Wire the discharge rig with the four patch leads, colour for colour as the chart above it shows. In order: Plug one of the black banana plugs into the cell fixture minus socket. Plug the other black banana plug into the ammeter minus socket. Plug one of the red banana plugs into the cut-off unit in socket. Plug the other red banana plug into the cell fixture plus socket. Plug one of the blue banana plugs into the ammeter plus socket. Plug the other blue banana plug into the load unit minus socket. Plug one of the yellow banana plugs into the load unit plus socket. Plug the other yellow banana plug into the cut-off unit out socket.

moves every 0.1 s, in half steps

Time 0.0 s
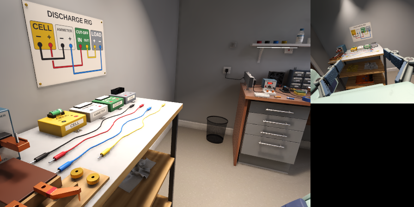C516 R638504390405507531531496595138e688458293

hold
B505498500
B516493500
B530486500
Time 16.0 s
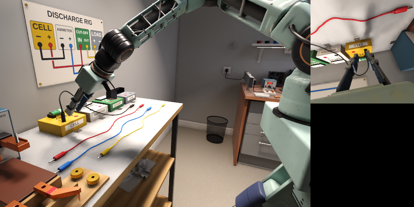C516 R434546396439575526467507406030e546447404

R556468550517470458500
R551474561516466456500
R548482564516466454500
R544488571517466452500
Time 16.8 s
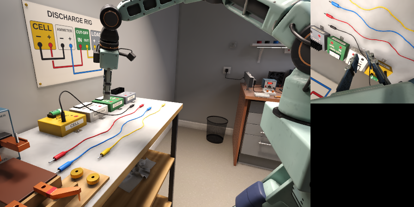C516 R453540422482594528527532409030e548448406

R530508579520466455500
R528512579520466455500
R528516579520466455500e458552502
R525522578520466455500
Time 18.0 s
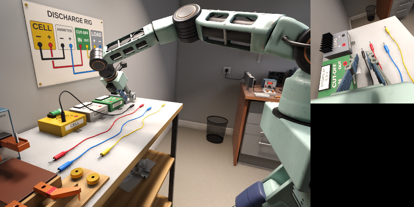C516 R468557467529571564591500459030e528478405

R502510506
R501504502
hold
hold
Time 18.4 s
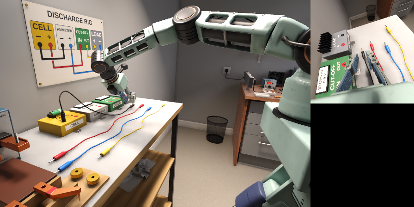C516 R468560468529571565591500459030e528478406

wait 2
R500502500500500500494
R501504502500498500500
R503508503
R506510504500496500500
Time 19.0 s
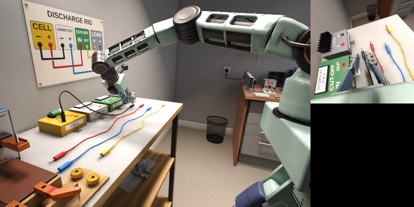C516 R469560468528571565592500460024e529478406

R504510505500496500500
R504508505500496500500
R503510503500496500500
R503510503
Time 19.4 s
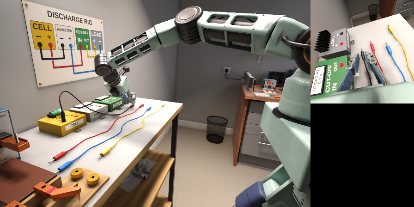C516 R469563469526571566593500463024e530478408

R503510503
R502512506
R502510506
R501510504
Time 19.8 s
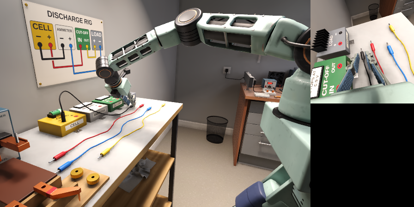C516 R470565470526571566593500463024e530480408

R501510504
R501510504
R501510504
R500500500
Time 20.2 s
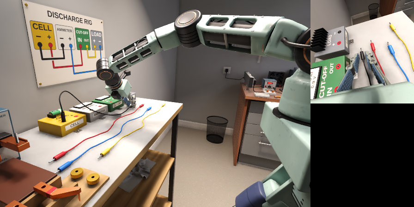C516 R470567471526571566593500463024e530481408

hold
hold
hold
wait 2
R500500500500500500476
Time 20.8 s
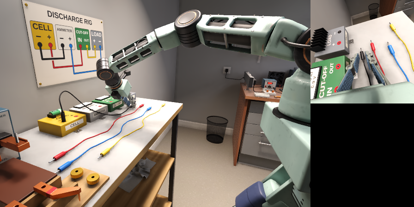C516 R470567471526571566593500463024e530481408

hold
hold
hold
hold
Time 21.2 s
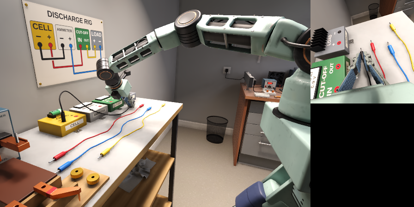C516 R470567471526571566593500463011e530481408

hold
hold
hold
R500484500
R499466496499502503500
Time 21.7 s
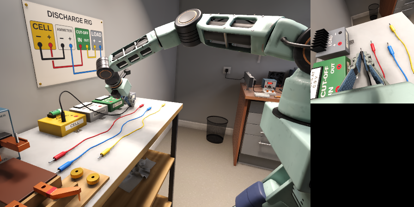C516 R470566471526571566593500463011e531480408

R495444485495508510500
R490430472490516520500
R484422455486526532500
R479424442482532540500
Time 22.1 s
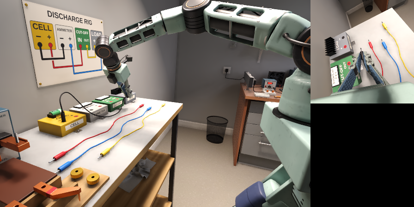C516 R467549463520580556585514449011e535470409

R472436433481534543500
R470448432479534543500
R468460433479534543500
R467468437481534543500
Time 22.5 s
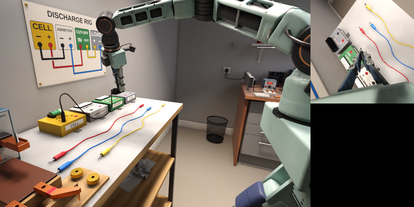C516 R462539450506590542565528430011e543460410

R464476441482534545500
R464482445482534545500
R466488451479534543500
R465494455479532543500
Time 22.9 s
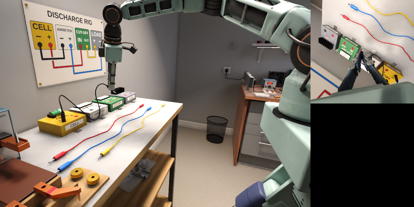C516 R453534437482594529529534410011e551456413

R465498459480532545500
R464502464482532545500
R466508470482534545500
R465514474482534545500
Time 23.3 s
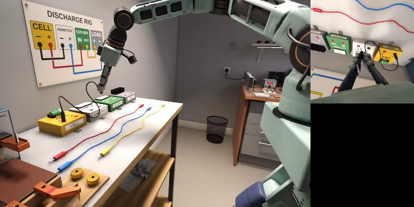C516 R445535429458587525495525403011e560454416

R466520482482534545500
R468526488481532543500
R475530494482528538500
R480532498486524532500
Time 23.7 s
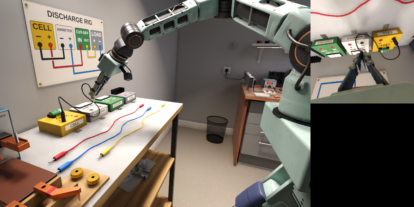C516 R440540427440576525470508405011e563456418

R487530498491516522500
R491528499496508512500
R496520501498504505500
R499512503
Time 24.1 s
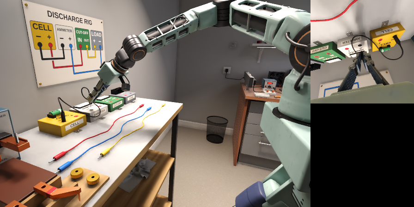C516 R437546426434570527462500407011e563462421

hold
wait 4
R500502500
R502508499
R502512499
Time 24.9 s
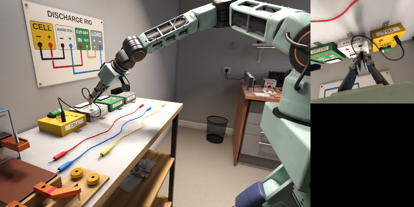C516 R437547426434570527462500407011e563463421

R500512500
R500510500
R500510500
R500512500
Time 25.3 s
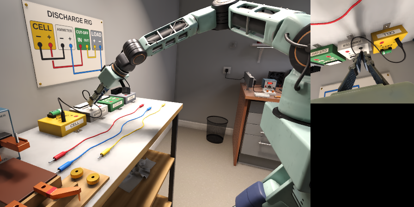C516 R437549426434570527462500407011e563465422

R500510500
hold
hold
R500516500
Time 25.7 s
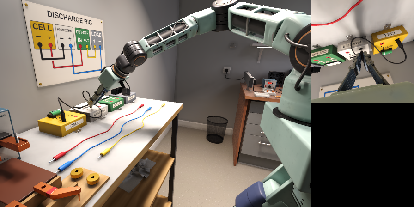C516 R437550426434570527462500407011e563466422

R502528499
R504534499499500496500
R505536496498500494500
R507542495
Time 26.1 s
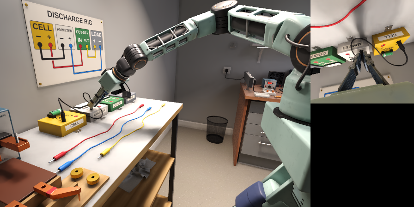C516 R438553426433569528462501407011e562469423

R507542495495500491500
R507538495
R505532496
R502514499496500495500
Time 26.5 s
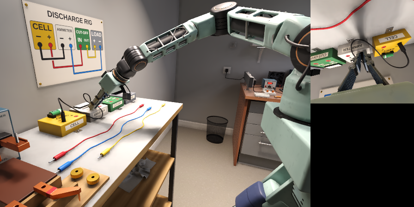C516 R438554426434570527462501407011e562470423

R498498501499500498500e498486494
R498494501
hold
hold
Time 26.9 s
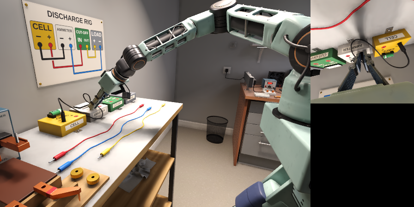C516 R438554426435571527462500407011e562468422

R500500500500500500500
hold
hold
hold
R500500500500500500519
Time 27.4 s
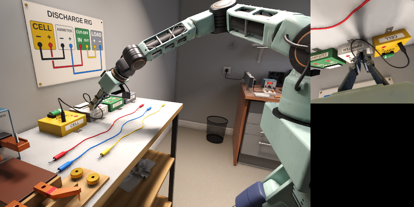C516 R438554426435571527462500407011e562468422

hold
hold
hold
R502500499
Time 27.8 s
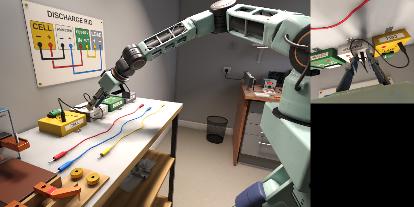C516 R438554426435571527462500407030e562468422

R511490496501500502500
R521478495
R539468497504496494500
R553462500507488483500
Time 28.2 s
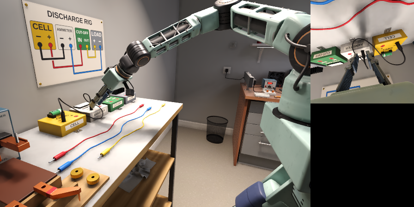C516 R443550426435571527463502407030e566463422

R558462509511478471500
R560466521516470461500
R556472531516468454500
R551478535517466452500
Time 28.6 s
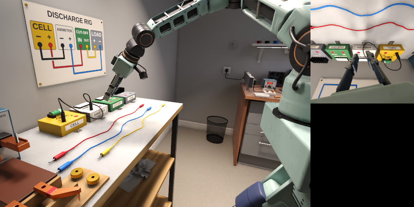C516 R455542430451584525485520403030e570448415

R544488535517466452500
R541494539518466454500
R538498542518466454500
R537500544518466454500
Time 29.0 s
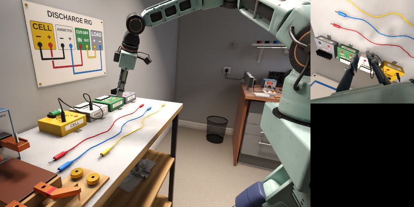C516 R465540439476593527520532407030e565449415

R532504544518466454500
R530508544519468453500
R529514547520466455500
R527516548518466455500
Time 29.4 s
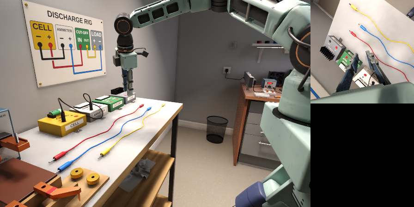C516 R472542448500593537554531421030e555453413

R526520550520468455500
R524526549520468455500
R524534549519466453500e458542496
R524540549518466455500e463554504
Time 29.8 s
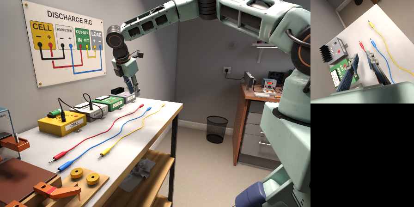C516 R477548459520583552580517442030e545460411

R520546546518470460500e472550504
R516546539516474467500
R513544530510484480500
R509538520504494492500
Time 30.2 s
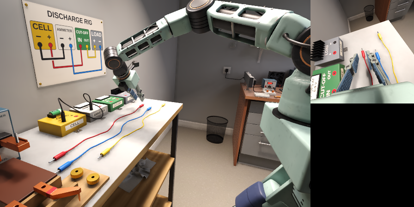C516 R481557468529571564591501459030e539470412

R507526514
R503514508
hold
R500502500
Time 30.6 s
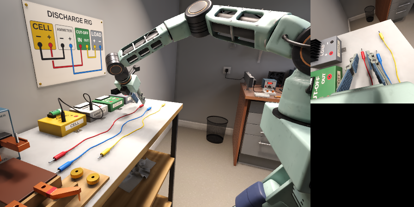C516 R482561470529571565591500459030e539472413

hold
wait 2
R500500500500500500494
R503504501500498500500
R503510503500496500500
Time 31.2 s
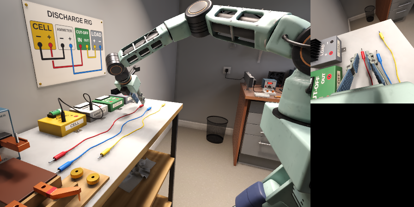C516 R482562470528571565592500460024e539472413

R504510505
R504510505
R502510506
R502510506
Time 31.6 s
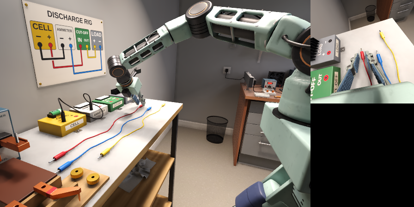C516 R483564471528571565592500461024e540473413

R501510504
R501512504
R501512504
R501510504
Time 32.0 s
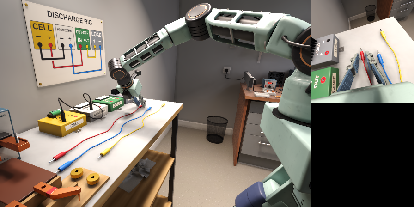C516 R483567472528571565592500461024e540475414

R501508504
R500500500
hold
hold
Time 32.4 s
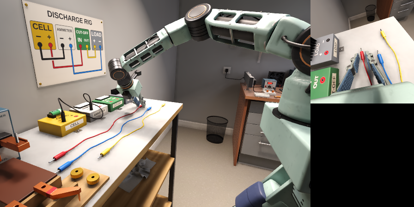C516 R483567472528571565592500461024e540475414

hold
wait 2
R500500500500500500476
hold
hold
